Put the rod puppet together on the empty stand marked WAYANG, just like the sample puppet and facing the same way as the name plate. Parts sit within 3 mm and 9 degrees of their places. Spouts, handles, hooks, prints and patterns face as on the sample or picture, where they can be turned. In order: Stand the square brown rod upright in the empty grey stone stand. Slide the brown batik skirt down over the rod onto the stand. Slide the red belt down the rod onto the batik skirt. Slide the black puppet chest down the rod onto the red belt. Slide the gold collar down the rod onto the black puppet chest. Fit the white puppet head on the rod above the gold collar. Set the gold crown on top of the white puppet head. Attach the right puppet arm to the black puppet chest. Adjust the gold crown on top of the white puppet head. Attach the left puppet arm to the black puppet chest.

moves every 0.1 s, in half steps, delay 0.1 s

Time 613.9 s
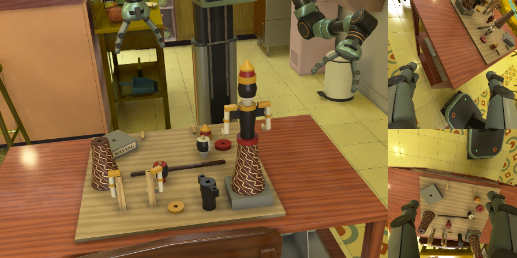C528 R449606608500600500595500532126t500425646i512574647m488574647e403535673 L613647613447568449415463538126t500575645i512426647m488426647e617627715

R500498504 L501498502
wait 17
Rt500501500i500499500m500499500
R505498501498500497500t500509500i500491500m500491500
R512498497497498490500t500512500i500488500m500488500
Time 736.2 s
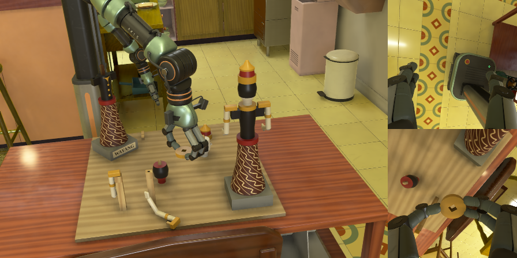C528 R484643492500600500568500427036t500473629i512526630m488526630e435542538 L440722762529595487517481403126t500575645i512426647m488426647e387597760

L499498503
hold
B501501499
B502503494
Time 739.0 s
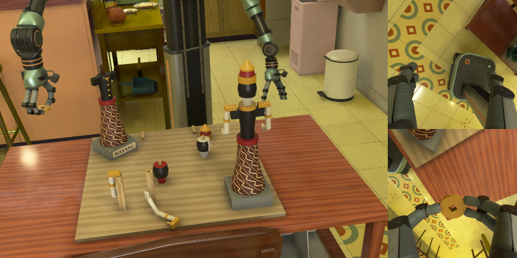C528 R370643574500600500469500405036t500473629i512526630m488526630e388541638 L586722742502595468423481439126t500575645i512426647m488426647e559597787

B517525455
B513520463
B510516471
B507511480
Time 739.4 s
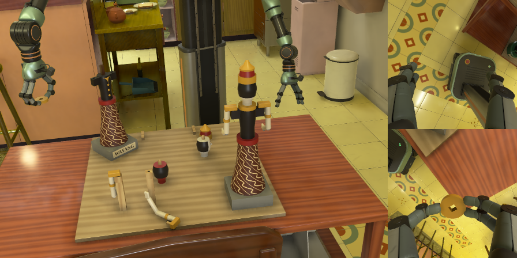C528 R365643589500600500458500409036t500473629i512526630m488526630e390541653 L599722730498595468416481448126t500575645i512426647m488426647e580597777

B504506489
hold
hold
hold
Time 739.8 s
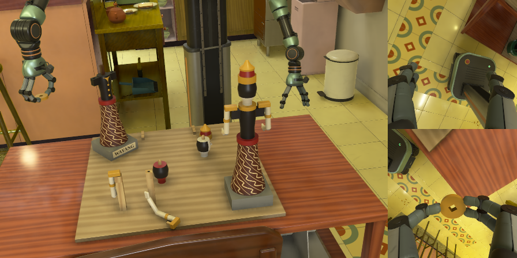C528 R363643596500600500453500412036t500473629i512526630m488526630e391541657 L604722725497595469414481453126t500575645i512426647m488426647e585597774

hold
hold
hold
R508492493500492500500
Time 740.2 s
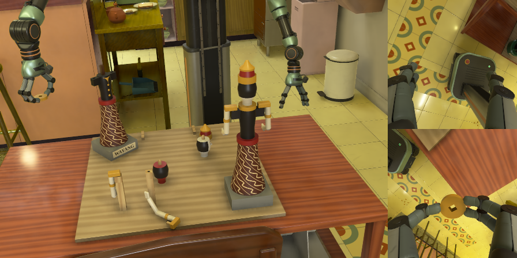C528 R362643596500600500453500412036t500473629i512526630m488526630e391541657 L604722725497595468414482453126t500575645i512426647m488426647e585597774

R512492481500486500500
R519496470501482502500
R525502464501482502500
R526500461500482504500
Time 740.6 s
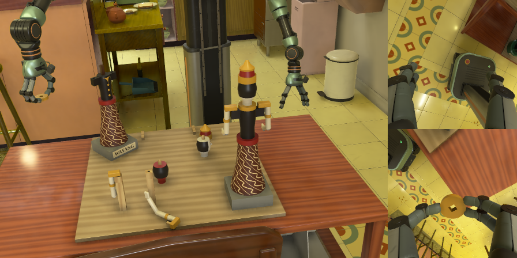C528 R364642592500600500460500408036t500473629i512526630m488526630e391550659 L604722725497595469414481453126t500575645i512426647m488426647e585597774

R534500451500478504500
R545496440500472504500
R562490429499466503500
R573476428499462503500
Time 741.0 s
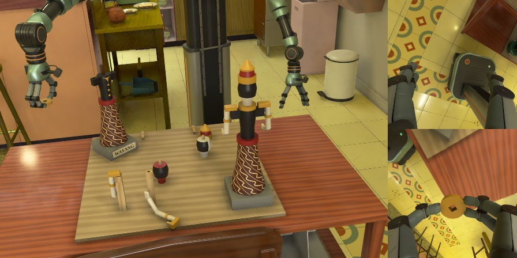C528 R371642583498600501475500403036t500473629i512526630m488526630e397564655 L604722725497595469414481453126t500575645i512426647m488426647e585597774

R581458437499462503500
R586440453499466503500
R585428470500470500500
R579420487499476498500
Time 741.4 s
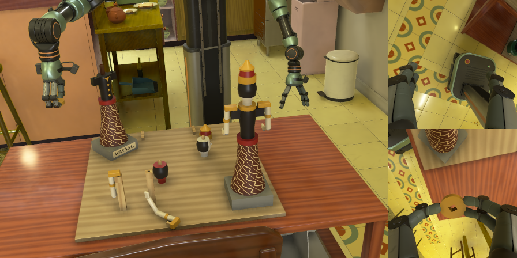C528 R386635569496600500501500400036t500473629i512526630m488526630e405570647 L604722725497595469414482452126t500575645i512426647m488426647e585597774

R576414498500480496500
R575412508500482496500
R572412510500482496500
R571418513501484497500
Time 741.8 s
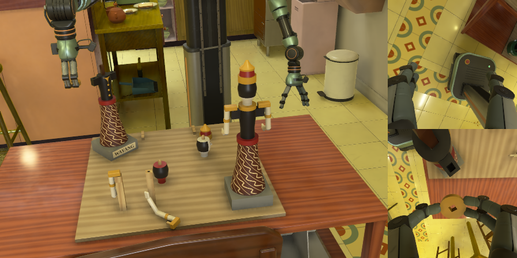C528 R402619567497600499517499401036t500473629i512526630m488526630e402566647 L604722725497595469414482453126t500575645i512426647m488426647e585597774

R565430510502486496500
R551450507501488497500
R532474502
hold
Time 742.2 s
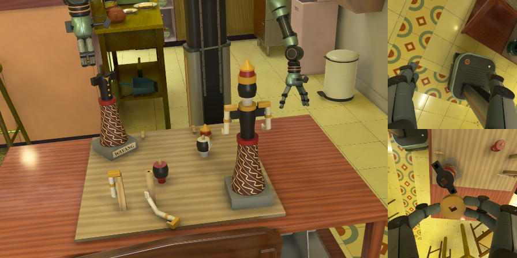C528 R415605569499600499527499404036t500473629i512526630m488526630e402563646 L604722725497595469414481453126t500575645i512426647m488426647e585597774

R505496501502498499500
hold
R501498502
hold
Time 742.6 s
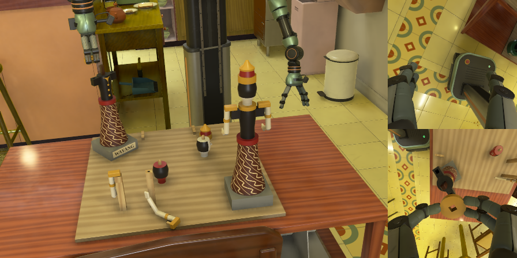C528 R417604569500600500529500404036t500473629i512526630m488526630e403564645 L604722725497595469414481453126t500575645i512426647m488426647e585597774

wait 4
R499498503
hold
R499498503
hold
hold
hold
R502498503
hold
hold
hold
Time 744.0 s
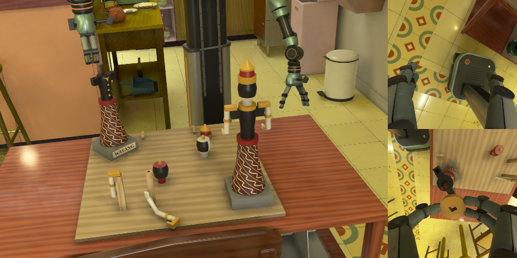C528 R416604569500600500529500404036t500473629i512526630m488526630e403564645 L604722725497595469414481453126t500575645i512426647m488426647e585597774

R509498511500502500500
R517500520
R524504528497504499500
R526506531t500506499
R520512525499502498500
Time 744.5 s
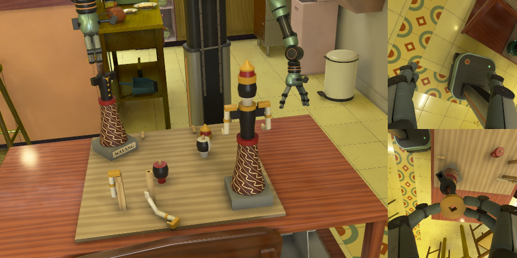C528 R419604572499600499527499404036t500473629i512526630m488526630e400561648 L604722725497595469414481453126t500575645i512426647m488426647e585597774

R514516515
R506518506
R503516501
R500512500
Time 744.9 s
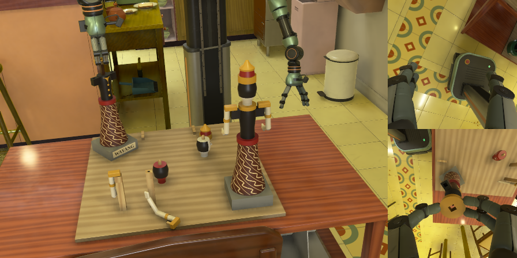C528 R422608576500600499526499404036t500472630i512525630m488526630e397558651 L604722725497595468414481453126t500575645i512426647m488426647e585597774

R501510502
hold
hold
R501498502
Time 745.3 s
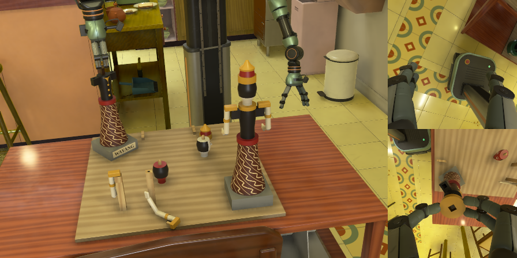C528 R422610575500600499526499404036t500472630i512525630m488526630e397560651 L604722725497595469414481453126t500575645i512426647m488426647e585597774

hold
R501500502
R501504502
R501510502
R501514502
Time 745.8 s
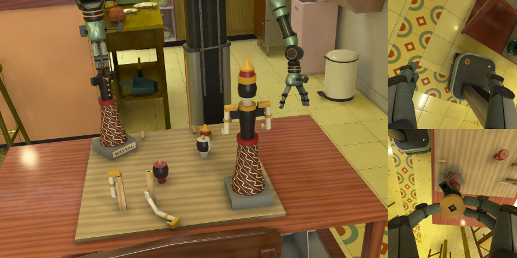C528 R422611575500600499526499404036t500472630i512525630m488526630e398560651 L604722725497595469414481453126t500575645i512426647m488426647e585597774

R501516502
R501516502
R503516501
R503514501
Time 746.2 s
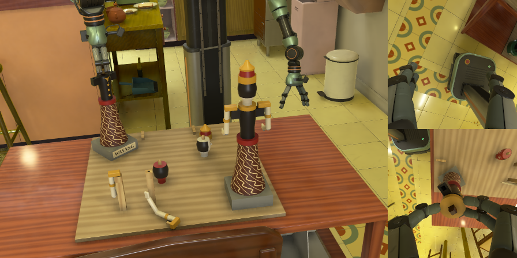C528 R422615575500600499526499404036t500472630i512525630m488526630e398562651 L604722725497595469414481453126t500575645i512426647m488426647e585597774

R501512502
R502508503
hold
hold
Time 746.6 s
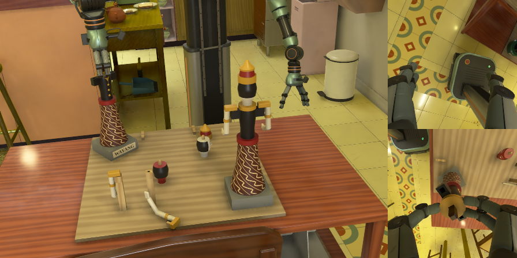C528 R422617575500600499526499404036t500472629i512525630m488526630e399564652 L604722725497595469414481453126t500575645i512426647m488426647e585597774

hold
Rt500506498i500496498m500495498
Rt500502500i500498500m500498500
Rt500499500i500501500m500501500
Rt500497500i500502500m500502500
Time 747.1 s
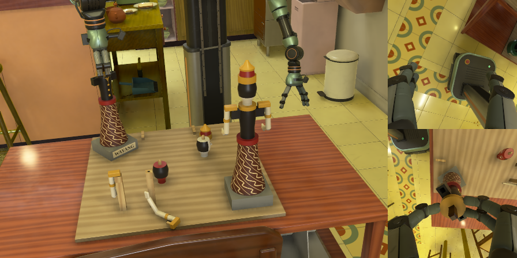C528 R422617575500600499526499404037t500472629i512526630m488526630e399565652 L604722725497595469414481453126t500575645i512426647m488426647e585597774

Rt500496500i500503500m500503500
Ri500503500m500503500
Ri500503500
Rm500502500
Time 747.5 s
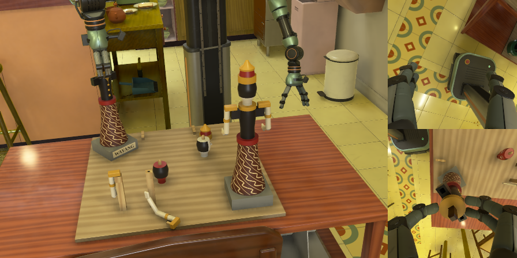C528 R422617575500600499526499404044t500468629i512529630m488529630e399565652 L604722725497595469414481453126t500575645i512426647m488426647e585597774

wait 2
Rt500499502i500503502m500502502
Rt500490510i500512510m500511510
Rt500475516i500527516m500527516
Rt500467514i500533514m500533514
Rt500471507i500527507m500528507
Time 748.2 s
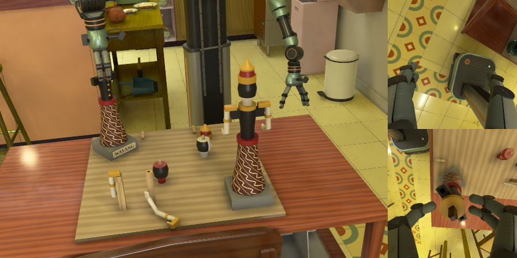C528 R422617575500600499526499404068t500458639i512542640m488542640e399565652 L604722725497595469414481453126t500575645i512426647m488426647e585597774

Rt500480501i500515502m500515502
Ri500510500m500510500
hold
hold
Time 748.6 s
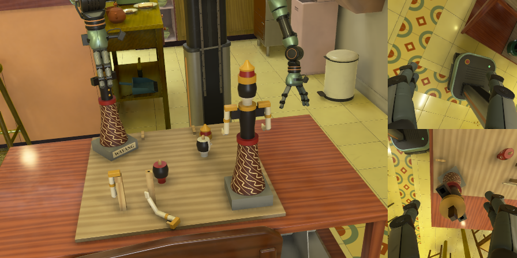C528 R422617575500600499526499404126t500426646i512572647m488573647e399565652 L604722725497595469414481453126t500575645i512426647m488426647e585597774

R501482502t500508500i500490500m500490500
R503466501500502500500t500512500i500488500m500488500
R514458501502506492500i500489499m500490499
R533464501504512484500t500508499i500490499m500491499
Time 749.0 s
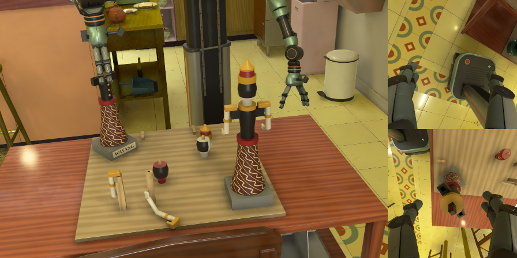C528 R423613575501600499525499403112t500435646i512564647m488564647e399563651 L604722725497595469414481453126t500575645i512426647m488426647e585597774

R565486496506518475500t500506499i500489499m500490499
R593512491506520471500t500506499i500488500m500489500
R605534488506520471500t500506500i500487500m500488500
R604544486502518473500t500507500i500487500m500487500
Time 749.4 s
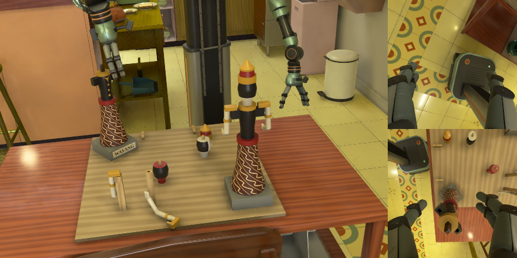C528 R435612574516599501515499401095t500442646i512553646m488554646e403568648 L604722725497595468414481453126t500575645i512426647m488426647e585597774

R604552486502518473500t500508500i500487500m500488500
R597556486501518474500t500508500i500495500m500489500
R595564482500520472500t500509500i500495500m500495500
R586568480500522472500t500509500m500496500
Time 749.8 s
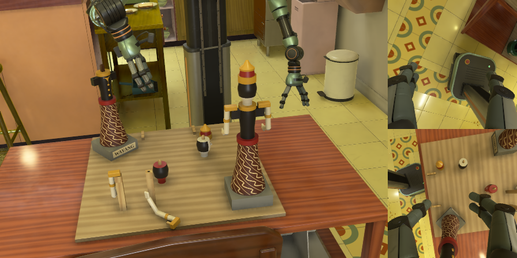C528 R458624570537593499500499400071t500451646i512539646m488539647e416583646 L604722725497595469414481453126t500575645i512426647m488426647e585597774

R584572480498522471500t500509500
R583580478496522470500t500502500i500496500m500495500
R576582475494524471500t500512498i500488498m500488498
R570586476494526471500t500504500i500498500m500498500
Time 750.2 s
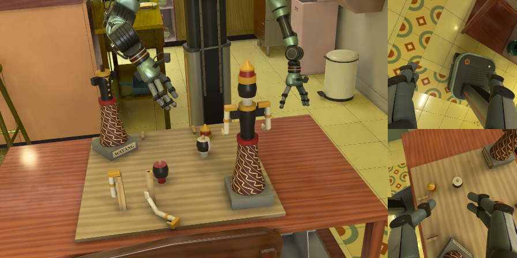C528 R476639565554583491485500401059t500459646i512536646m488535647e427593648 L604722725497595469414481453126t500575645i512426647m488426647e585597774

R558580479493524474500t500502500i500503500m500503500
R546568484493520476500i500506501
R532548490492514484500
R519528496495510489500
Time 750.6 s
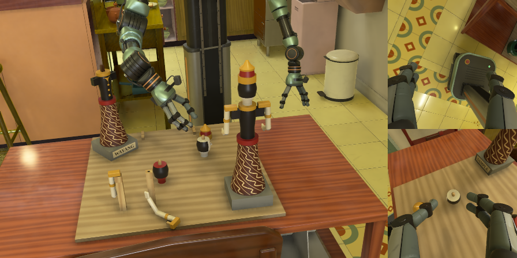C528 R488654560566572479469500405055t500463645i512535646m488535646e438600650 L604722725497595469414481453126t500575645i512426647m488426647e585597774

R506510499
R503502501
hold
hold
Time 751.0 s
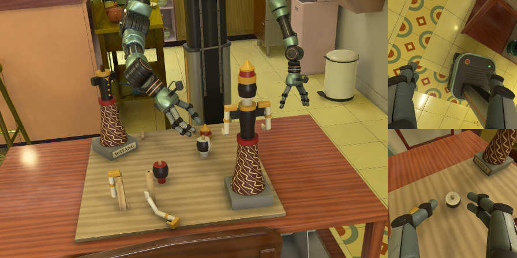C528 R489657560568569476466500406056t500463645i512536646m488536646e440601651 L604722725497595469414481453126t500575645i512426647m488426647e585597774

hold
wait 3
R503508501
R509522499
R519538496
